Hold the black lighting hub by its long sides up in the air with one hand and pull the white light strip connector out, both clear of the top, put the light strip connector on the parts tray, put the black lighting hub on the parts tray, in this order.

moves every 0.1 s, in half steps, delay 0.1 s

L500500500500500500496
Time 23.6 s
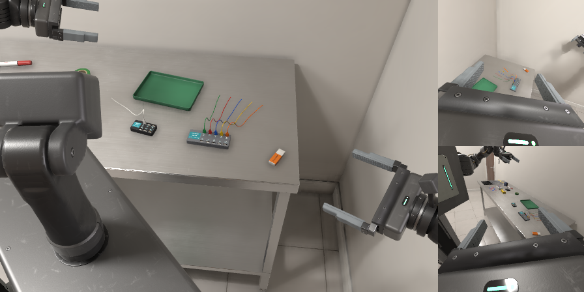C548 R554642358422516560553467578110e591654256 L426621460595527519517510402110e329637400

L501516502500502504500
L502542505500506511489
L504568509498512516500
L505588511496514521492
L504602514498516525500
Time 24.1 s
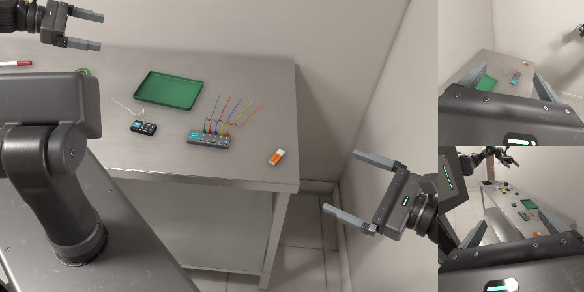C548 R554642358422516560553467578110e591654256 L426632461593535513510511401093e329635400

L502610514499518529493e513476536
L503612512498518529500
L504612514498518529492
L502612514498518529500
L502610514498518529493
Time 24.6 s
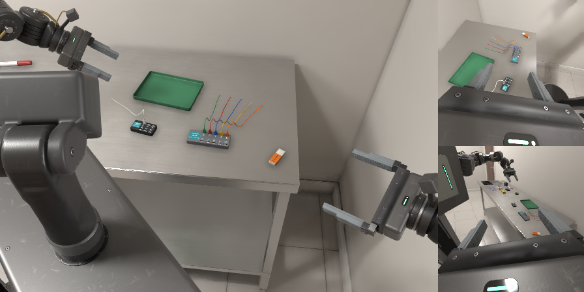C548 R554642358422516560553467578110e591654256 L427661465582557498490510401076e334629410

L502608514498516529500
L500608515499516529494e544504561
L499600513499516527500
L500590511500514524497
L500574509500512520500
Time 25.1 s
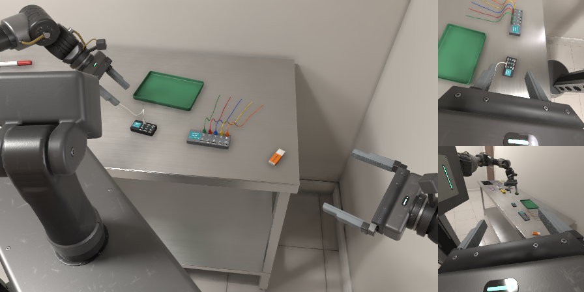C548 R554642358422516560553467578110e591654256 L427689468564575485473503404060e344627425

L501554506500510515500
L500532504500506511500
L501512502500502504500
hold
hold
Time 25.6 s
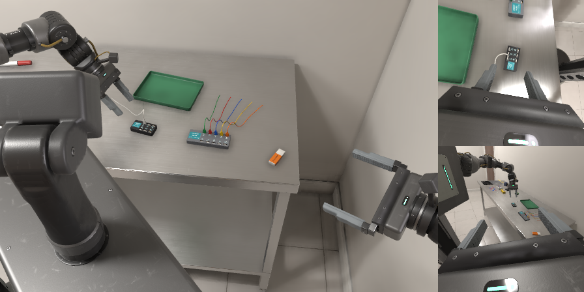C548 R554642358422516560553467578110e591654256 L427699470555581481467500405060e351629433

L500500500
hold
L505512498
L512530493
L518544490
L520548491
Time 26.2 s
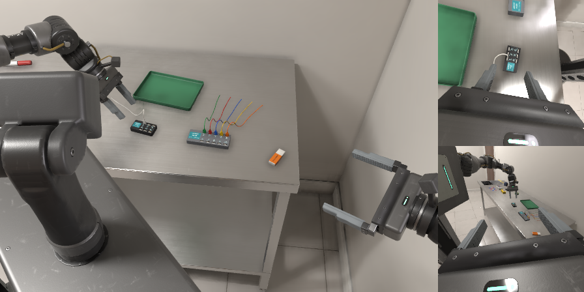C548 R554642358422516560553467578110e591654256 L429704469555581481467500405060e352630433

L518546492
L516542493
L515534494
L511526495
L505516498
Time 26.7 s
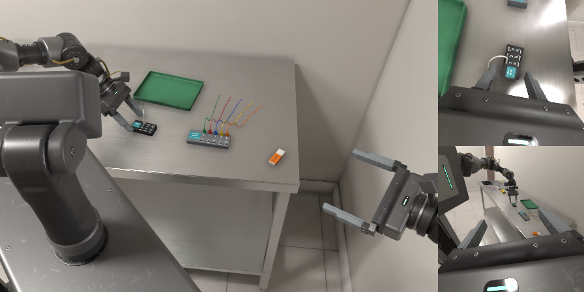C548 R554642358422516560553467578110e591654256 L434715467555581481467500405060e355632436

hold
hold
L500500500500500500460
L502500499500500500460
L502500499500500500460
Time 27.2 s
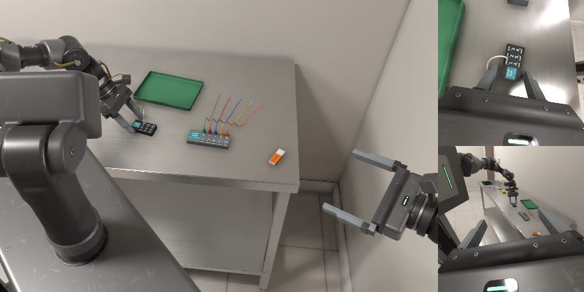C548 R554642358422516560553467578110e591654256 L434716467555581481467500405049e356633437

L500500500500500500460
R500500500500500500497 L500498500500500500490
R493500510497500499500 L500488500500500500490
R483502527494502496495 L500472500500500500490
R471504543489502496500 L502454499
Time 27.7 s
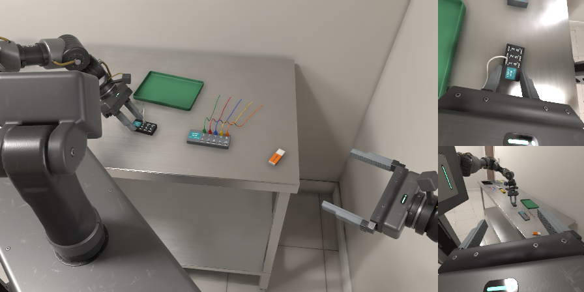C548 R553642360422517560553467578103e591653257 L434715467555581481467500405039e356633437

R463506555487502495494 L503436497500504500500
R459506566485504491500 L507422495501506502500
R455506572483506492495 L512408493501508502500
R453508573483506492500 L521402489499510503500
R452508576483504490500 L529400485499510503500
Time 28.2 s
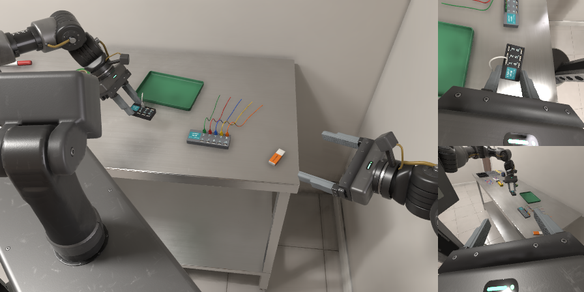C548 R543643376425529560554475580092e592649273 L436695466554582480464501407039e354630435

R466504556486504493500 L526426489499508503500
R483502525494502496500 L513466494
L505492496500502500500
R500498496
R501498497e502500499 Le499490498
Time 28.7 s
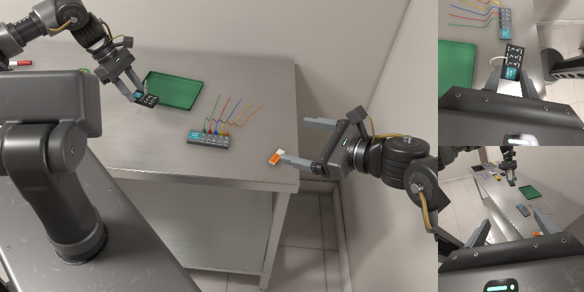C548 R537644386428537558554479581092e590644287 L440683463552582477459500409039e358631438

Re501500502
Le498486496
hold
Re501498497 Le498480496
Le498480495
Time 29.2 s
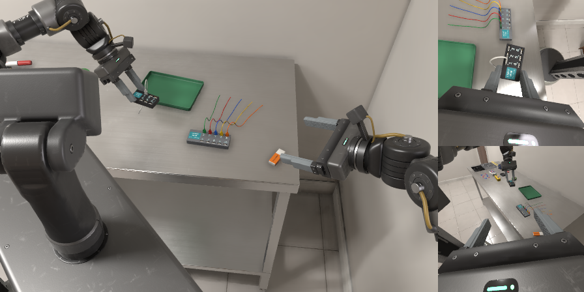C548 R537644386428537558554478581092e590643287 L440683464552582477459500409039e358628438

Le498476495
Le500476496
Le498472495
L500500500e499466494
R498500501500500500494 L502496499e501458493
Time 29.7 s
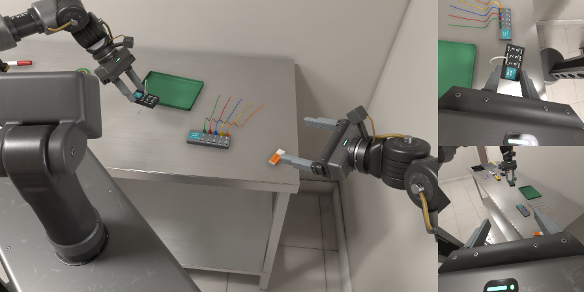C548 R537644386428537558554478581092e590644287 L440683463552582477459500409039e357622437

R484502524495502498500 L519472489500504500500e511458500
R465506555487504495489 L543440479500508500500e525466511
R454508575483504490500 L562432473501510502500e538456516
R451506578483504490495 L573440468501512502500
R452506576481504491500 L583452461501512502500
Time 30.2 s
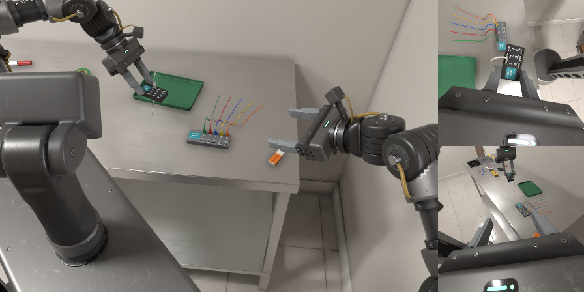C548 R530645397431545556555484582076e587639298 L450672459549583475454500411039e362611438

R453506573483506490494 L591464454500510500500
R453508571483506490500 L595476454502510499500
R451514572483506490495 L596486456502510499500
R451522567483504490500 L594492456500508500500
R454530559483504492497 L591494458500508500500
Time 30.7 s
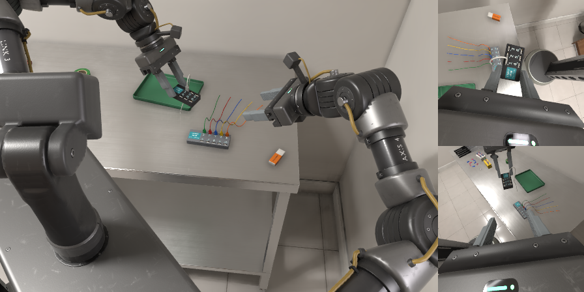C548 R517648417437560549557493582065e573626321 L474665447544585471445500416039e381594442

R459532546486506493500 L582494462501506497500
R464532533488504492500 L570494465501506497500
R473528523490504493500 L554494474
R479522516494502496500 L538496483500502500500
R489514509 L523498492
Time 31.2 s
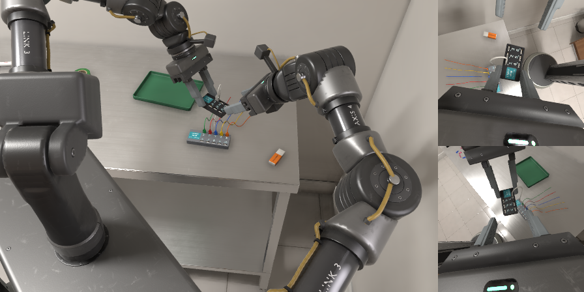C548 R508656427442569544560499580062e558620335 L492664438543585468441500419039e400586444

R497506503497500499497
L500498500502500499500
R499498498
hold
hold
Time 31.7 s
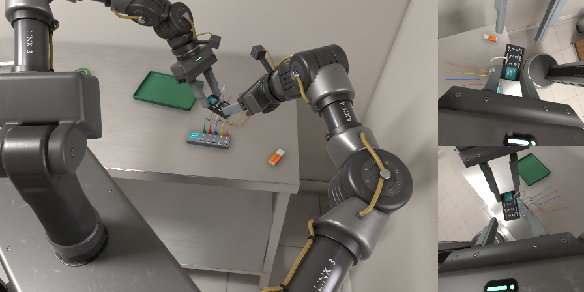C548 R506658428442570543560500580059e556620337 L494664437543585469441500420039e403585444

hold
hold
hold
hold
hold
hold
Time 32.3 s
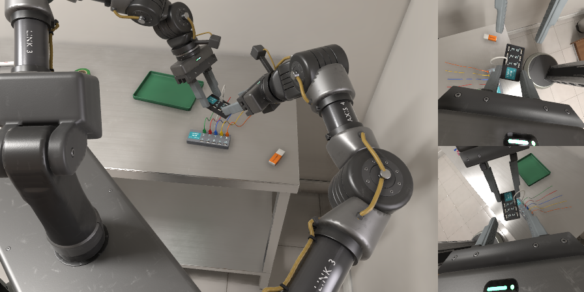C548 R507658428442570543560500580059e556620337 L494664437543585469441500419039e403585444

R490514507503500503500
R478528514506500504500
R475532518505500502500
R475530518
R479524516
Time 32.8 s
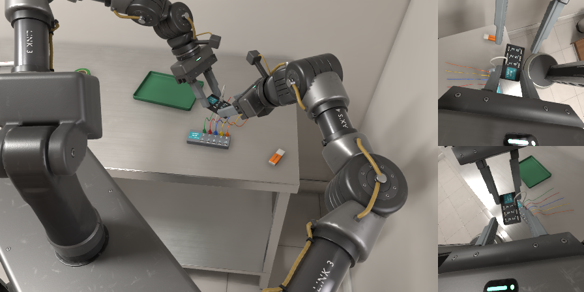C548 R503662430441567544560499580059e555625339 L494664437543585469441500419039e403585444

R485518511
R492508506
hold
hold
R501500497500500500460
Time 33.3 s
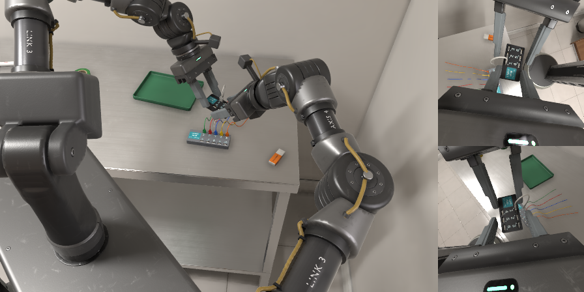C548 R500666433441567545560499580059e552627341 L494664437543585469441500420039e403585444

R499500498500500500460
R500500500500500500460
R500500500500500500460
R500500500500500500460
R500498500500500500490
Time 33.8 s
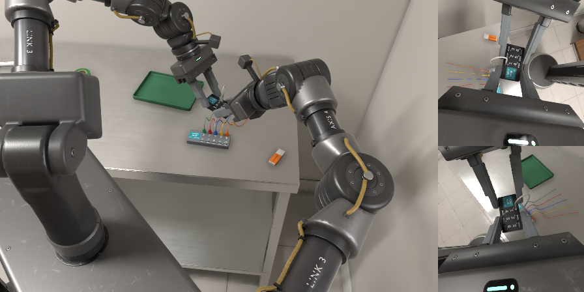C548 R500666433441567545560499580039e552627341 L494664437543585469441500419039e403585444

R502498499500500500490 L501498497500500500511
R500500500500500500490
R500500500
L500500500
L498498501
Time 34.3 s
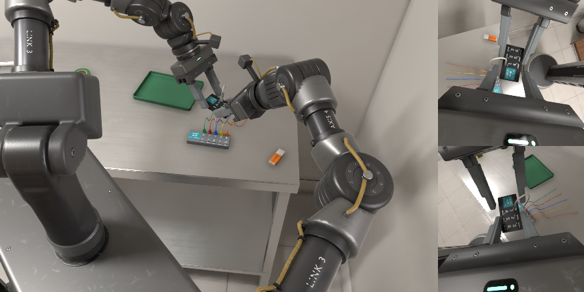C548 R500666433441567545559499580039e552627341 L494664437543585469441500419050e403585444

L493488505
L491476508500500500494
L493472510496500495500
L501474506494500492482
L507478506492500486500
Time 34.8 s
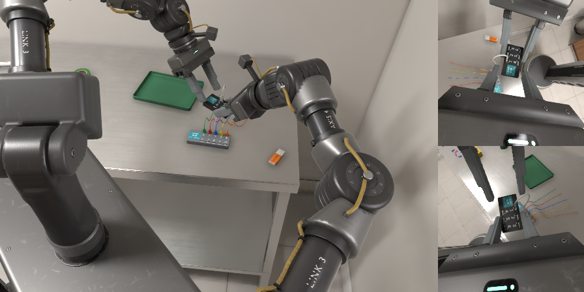C548 R500666433441567545559499580039e552627341 L493659439544583467441500419041e400585443

L512482503488502483491
L513488501488502483500
L513488501491500484495
L511490500493500488500
L507492501494500492500
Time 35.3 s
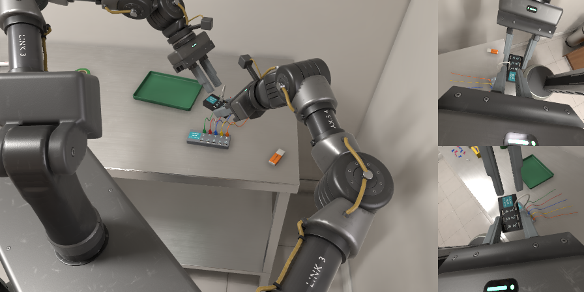C548 R500666433441567545560499580039e552627341 L496655439555573460440501420020e395591445

L504496500
hold
hold
hold
L508508492497500499500
L514518487497500497500
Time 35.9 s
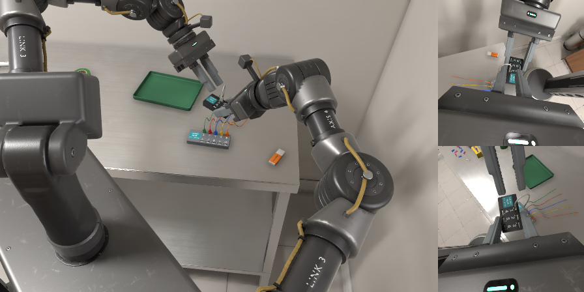C548 R500666433441567545559499580039e552627341 L497655439557571459440501420020e394593446

L518524486
L519522487
L515518489
L511512491
L507506495e504508505
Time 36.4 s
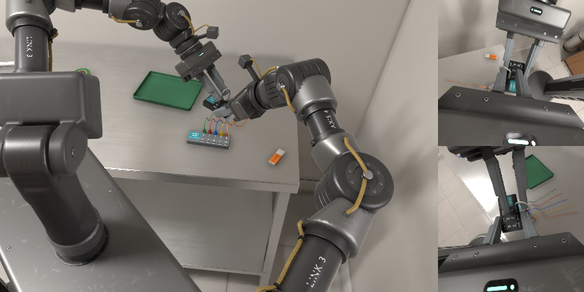C548 R500666433441567545559499580039e552627341 L501660436558570457440500420020e398595448

hold
hold
L500500500500500500480
L499500498
hold
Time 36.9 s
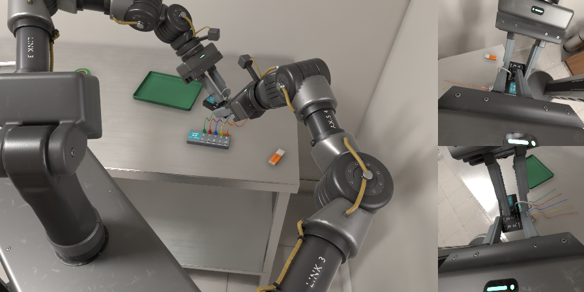C548 R500666433441567545559499580039e552627341 L502661436558570457440500420020e399596449

hold
hold
hold
hold
L499492498
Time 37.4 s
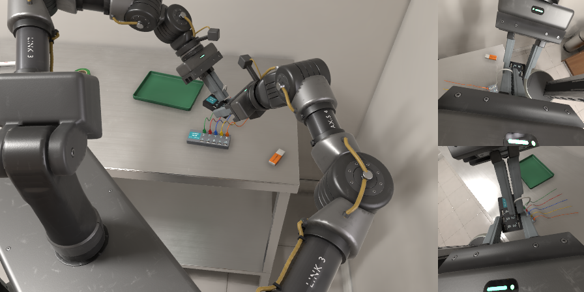C548 R500666433441567544559499580039e552627341 L502661436558570458440501420003e399596449

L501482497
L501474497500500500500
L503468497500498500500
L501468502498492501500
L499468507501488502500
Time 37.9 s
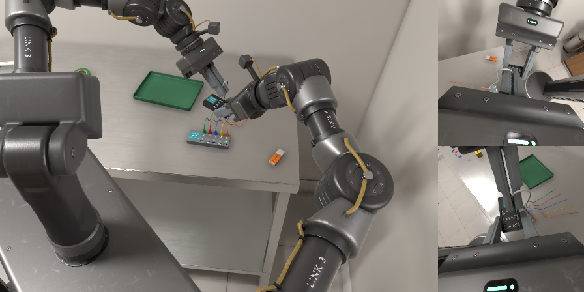C548 R500666433441567545559499580039e552627341 L502656436558570458442500419002e398594447

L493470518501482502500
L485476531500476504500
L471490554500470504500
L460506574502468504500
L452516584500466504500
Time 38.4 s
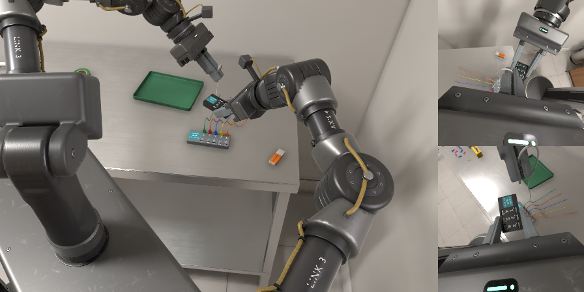C548 R500666433441567545560499580039e552627341 L497650445564572471460499408002e392592445

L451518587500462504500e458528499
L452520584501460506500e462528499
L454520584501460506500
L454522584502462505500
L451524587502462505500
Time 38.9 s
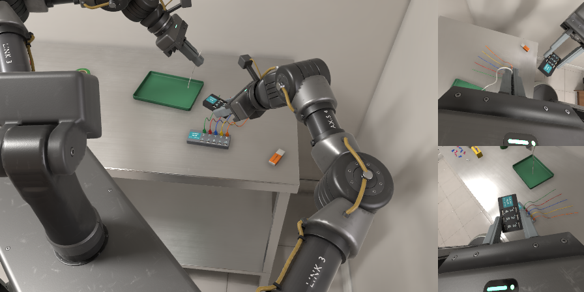C548 R500666433441567545559499580039e552627341 L485656468567574493493497400003e381599445

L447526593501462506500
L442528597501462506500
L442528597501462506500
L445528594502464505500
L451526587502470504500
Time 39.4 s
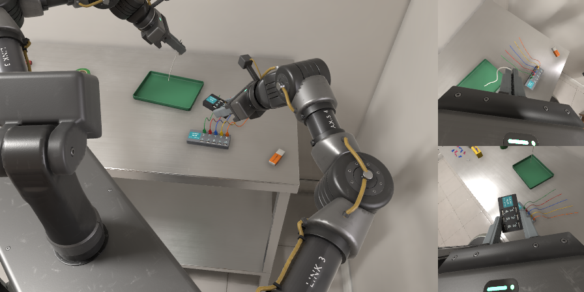C548 R500666433441567545559499580039e552627341 L470663493561578516527498404003e377603444

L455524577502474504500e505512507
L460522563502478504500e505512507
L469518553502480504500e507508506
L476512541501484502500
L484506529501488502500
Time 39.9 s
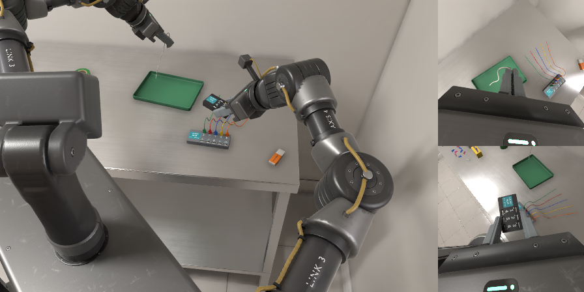C548 R500666433441567545560499580039e552627341 L460669511554579528547500412003e378606446

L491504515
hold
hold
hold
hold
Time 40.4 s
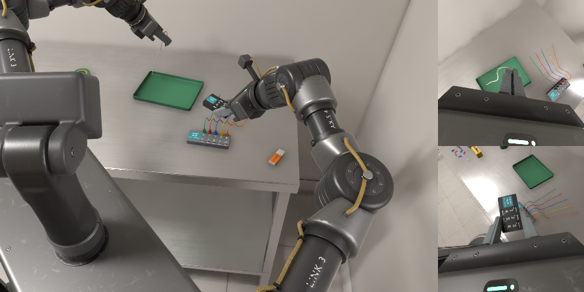C548 R500666433441567545559499580039e552627341 L458670514552579531550500414003e379606446

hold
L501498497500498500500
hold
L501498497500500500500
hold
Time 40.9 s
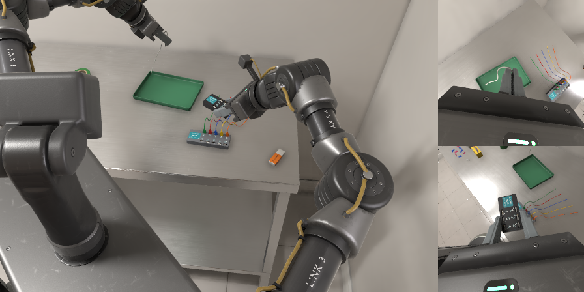C548 R500666433441567545559499580039e552627341 L458670513552579531551500414003e379606446

hold
hold
hold
hold
hold
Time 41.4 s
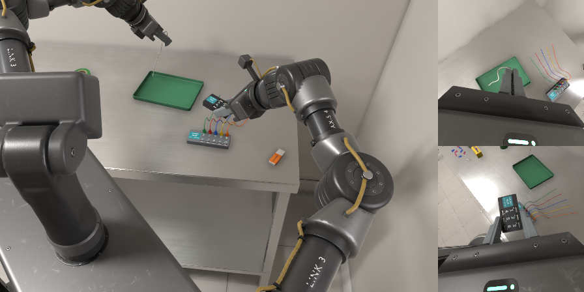C548 R500666433441567545559499580039e552627341 L458670513552579531551500414003e379606446

hold
hold
hold
hold
hold
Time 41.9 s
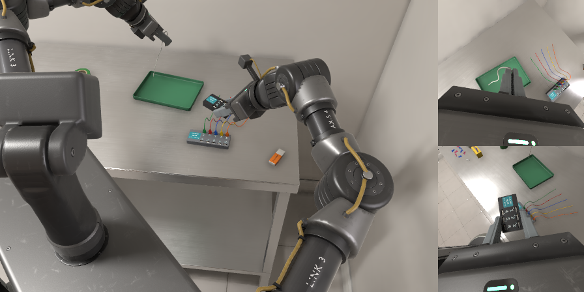C548 R500666433441567545559499580039e552627341 L458670513552579531551500414003e379606446

hold
hold
hold
hold
hold
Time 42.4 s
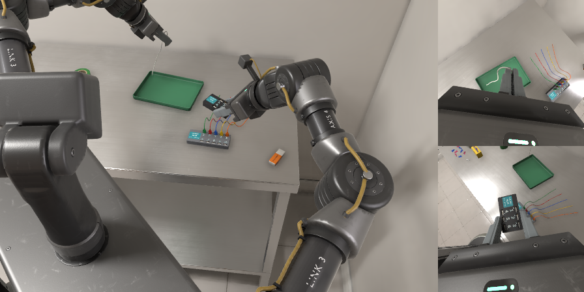C548 R500666433441567545559499580039e552627341 L458670513552579531551500414003e379606446

hold
hold
hold
hold
hold
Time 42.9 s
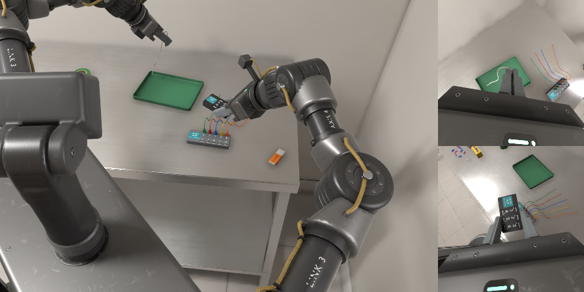C548 R500666433441567545559499580039e552627341 L458670513552579531551500414003e379606446

hold
L508522503498500505500
L518546505493500510500
R502500499 L525568507491500515500
L530578509492500517500
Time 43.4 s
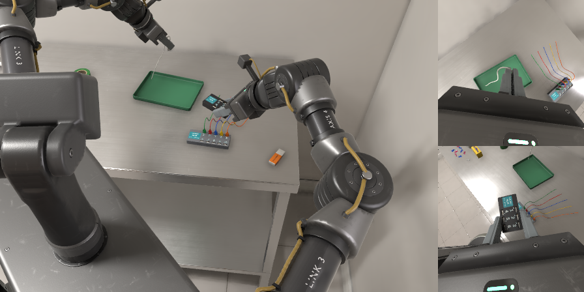C548 R500666433441568545560499580039e552627341 L461676514549583528551500414003e384605448

L531588511490500517500
L530588509490500517500
L525582507489500516500
L519572505491500515500
L514560503
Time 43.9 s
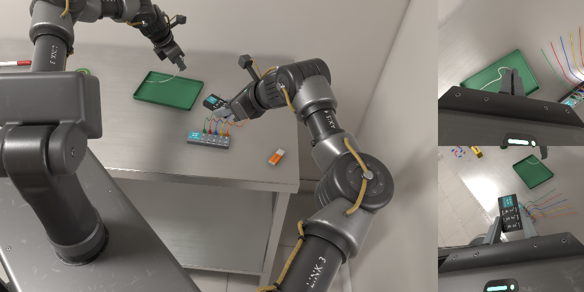C548 R500666433441567545560499580039e552627341 L468699516535592520551499414003e407608454

L513552499
L508550499
L506548499
L504538500e521514504
L503526501500500500521e526498500
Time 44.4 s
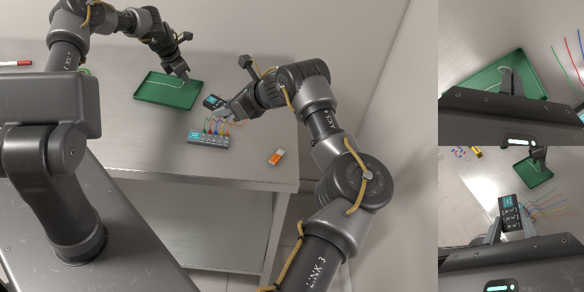C548 R500666433441568545560499580039e552627341 L471713517532593519551500414003e415616457

L501512497e517494499
hold
hold
hold
L500500500
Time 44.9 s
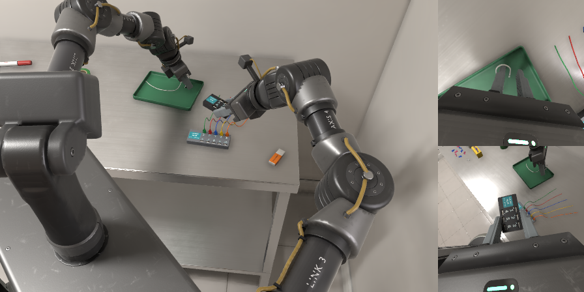C548 R500666433441567545559499580039e552627341 L471715516532593519550500414024e419616457

L502500499500500500520
L507498490
L507494482
L495488478
L477484477
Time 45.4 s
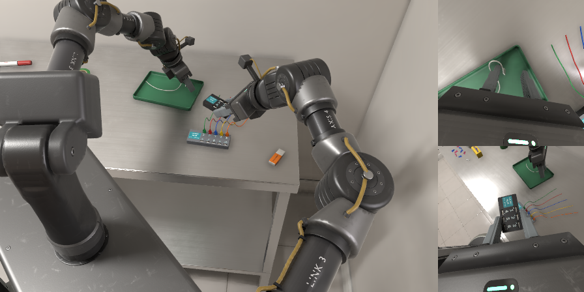C548 R500666433441567545559499580039e552627341 L472715514532593519550500414044e419615457

L468478477
L464472477
L464462479
L469450479
L479436468500508500500
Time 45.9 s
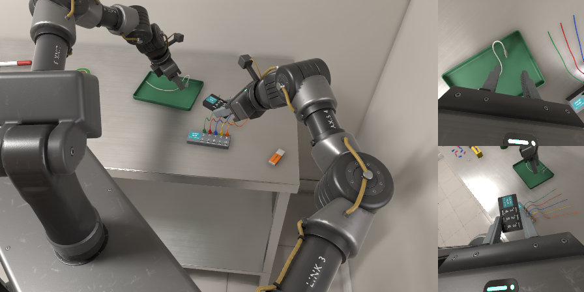C548 R500666433441567544559499580039e552627341 L463707509533593519550500414044e408608454

L489428455499516498503
L505428441498526496500
L520434430498534496505
L526436425500538496500
L528436424500538496500
